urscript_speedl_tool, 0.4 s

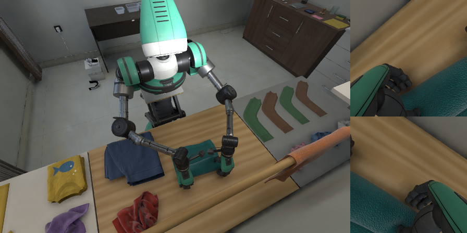R 72 909 284, -2 94 35, 29 34 -89, 46, tips 15 16 124, 21 77 126, 4 77 125, -13 78 121, -28 80 109. L 244 910 338, -20 94 29, -29 -34 89, 46, tips 15 -16 124, 21 -77 125, 4 -77 125, -12 -78 122, -27 -80 109. Base. Camera 1738, 1 80 61, 100 -1 0

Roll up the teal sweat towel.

speedl(in_tool([0.000, 0.001, 0.003, 0.02, 0.00, 0.00]), a=5) # right
rq_move(132) # right
set_thumb([0.000, 0.000, 0.000]) # right
set_index([0.000, 0.000, 0.000]) # right
set_middle([0.000, 0.000, 0.000]) # right
set_ring([0.000, 0.000, 0.000]) # right
set_little([0.000, 0.000, 0.000]) # right
speedl(in_tool([0.000, -0.001, 0.002, 0.00, -0.01, 0.01]), a=5) # left
rq_move(133) # left
set_thumb([0.000, 0.000, 0.000]) # left
set_index([0.000, 0.000, 0.000]) # left
set_middle([0.000, 0.000, 0.000]) # left
set_ring([0.000, 0.000, 0.000]) # left
set_little([0.000, 0.000, 0.000]) # left
set_base([0.000, 0.000, 0.000])
